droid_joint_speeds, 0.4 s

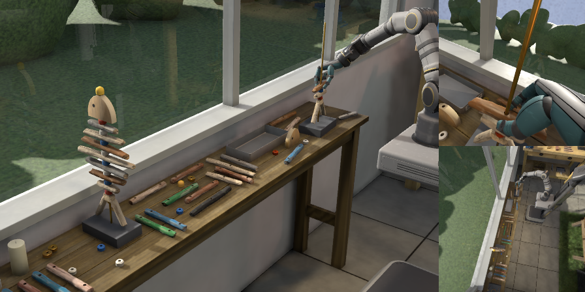R joints 35 31 12 94 54 48 -55, 548 -71 187, -5 53 -85, 100 9 0, 11, tips 13 22 104, 13 55 106, 6 37 53. Torso joints 517. Base. Camera -551 1895 957, 57 -70 -42, -77 -63 0

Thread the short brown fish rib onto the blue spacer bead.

[0.02, -0.02, -0.04, -0.11, -0.07, 0.13, 0.09, 0.73, 0.000, -0.019, 0.000, 0.000, 0.023, 0.000, 0.000, -0.001, 0.008, 0.000, 0.000, 0.000, 0.000]
